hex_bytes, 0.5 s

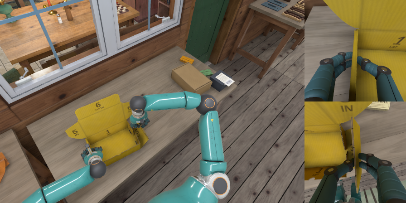R -33 873 519, 1 99 13, 87 -7 48, 0, tips 0 -2 143, 12 15 146, -12 15 145. L -285 958 412, -38 67 64, 86 1 51, 3, tips 0 10 143, 12 -11 145, -12 -10 145. Base. Camera 1006, 3 79 62, 100 -4 0

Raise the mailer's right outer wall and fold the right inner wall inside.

8047DF7DE885803805FFF800800800800800800800800800800800800800800800FF9800800800800800800800800800800800800
